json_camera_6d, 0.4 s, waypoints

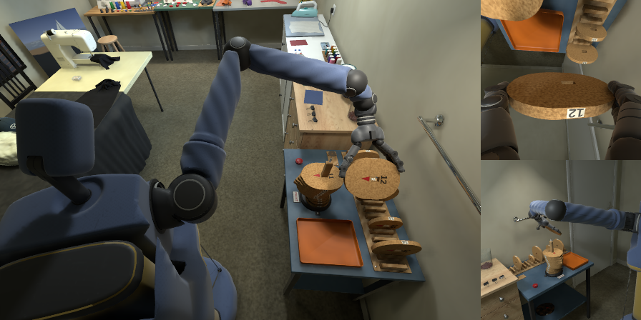R 489 43 839, 12 99 8, 99 -11 -10, 152, tips 0 -100 172, 15 95 174, -15 102 171. Base. Camera 1060, -5 -64 -77
{"arm": {"position": [0.489, 0.043, 0.839], "rotation": [0.093, -0.090, 0.992, 0.989, -0.108, -0.103], "gripper": 0.152, "thumb": [0.000, -0.100, 0.172], "index": [0.015, 0.095, 0.174], "middle": [-0.015, 0.102, 0.171]}, "base": [0.000, 0.000, 0.000]}

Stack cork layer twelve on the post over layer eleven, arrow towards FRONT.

{"arm": {"position": [0.422, -0.020, 0.881], "rotation": [0.070, 0.365, 0.929, 0.994, -0.108, -0.032], "gripper": 0.152, "thumb": [0.000, -0.081, 0.179], "index": [0.015, 0.090, 0.176], "middle": [-0.015, 0.078, 0.180]}, "base": [0.000, 0.000, 0.000]}
